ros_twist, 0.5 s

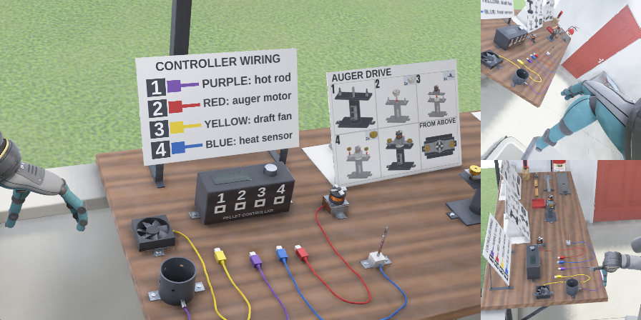R 99 324 338, 0 0 -100, 100 0 0, 81, tips 13 -10 103, 18 89 104, 3 90 105. Base. Camera 202 -407 976, 19 80 -57, 98 -16 11

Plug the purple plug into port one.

twist: {linear: {x: 0.001, y: 0.002, z: -0.002}, angular: {x: 0.00, y: 0.00, z: 0.00}}
gripper: {position: 0.081}
thumb: {thumb_x: 0.000, thumb_y: 0.000, thumb_z: 0.000}
index: {index_x: 0.000, index_y: 0.000, index_z: 0.000}
middle: {middle_x: 0.000, middle_y: 0.000, middle_z: 0.000}
cmd_vel: {linear: {x: 0.025, y: 0.196}, angular: {z: 0.000}}
